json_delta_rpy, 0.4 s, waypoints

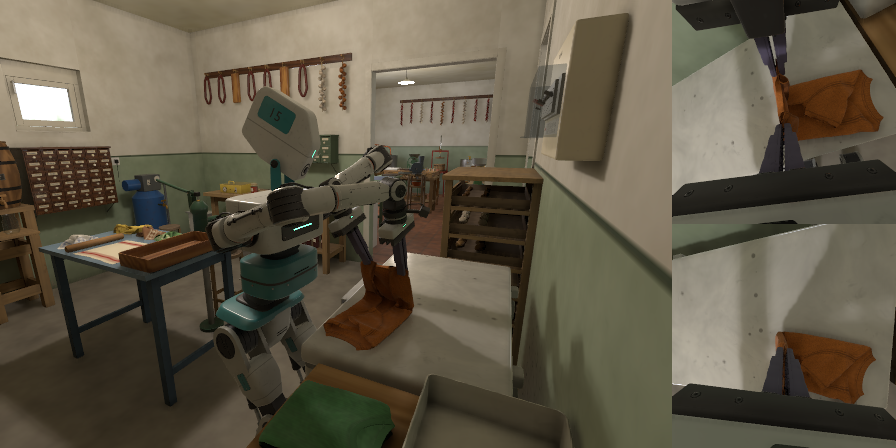R 491 41 1012, 6 23 -97, -10 -97 -24, 5. L 366 56 1015, 42 18 -89, -9 -97 -24, 4. Base. Camera 824 -854 1388, -52 82 -24, 85 53 -1

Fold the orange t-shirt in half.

{"right": {"position": {"x": -5.2, "y": -46.2, "z": -7.5}, "rotation": {"roll": 4.4, "pitch": -0.3, "yaw": 0.0}, "grip": 0.05}, "left": {"position": {"x": -4.6, "y": -46.0, "z": -7.4}, "rotation": {"roll": 4.2, "pitch": -0.6, "yaw": -0.3}, "grip": 0.05}, "base": {"forward": 0.0, "left": 0.1, "turn_left": 0.0}}
